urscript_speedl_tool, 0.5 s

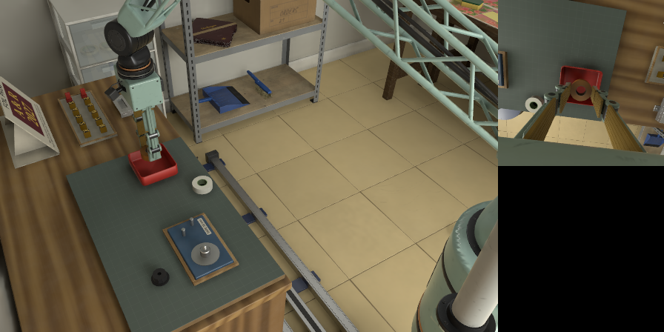R -280 822 1008, 0 100 0, -51 0 86, 54. Camera 921, 0 67 75, 100 0 0

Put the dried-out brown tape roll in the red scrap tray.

speedl(in_tool([0.002, -0.007, 0.066, 0.00, 0.00, 0.00]), a=5)
rq_move(190)
